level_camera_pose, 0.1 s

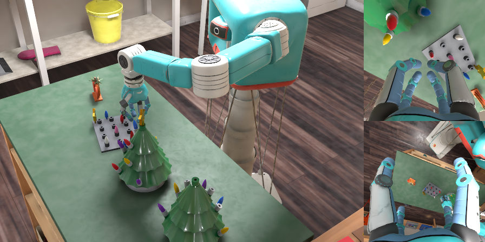R -86 481 1505, 0 100 0, 17 0 -98, 126, tips 0 -73 123, 72 0 123, 0 72 123, -72 0 123. L -138 851 1105, 0 100 -3, -88 -2 -48, 20, tips 0 17 123, 16 0 123, 0 -16 123, -16 0 123. Base. Camera 970, 1 62 79, 100 -1 0
R478620626500600500517500402126t500500500i500500500m500500500r500500500 L466713526500600497412498452020t500500500i500500500m500500500r500500500 B500500500

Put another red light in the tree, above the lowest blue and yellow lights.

R479620626500600500517500402126 L462721528500600499412499452020i499500500
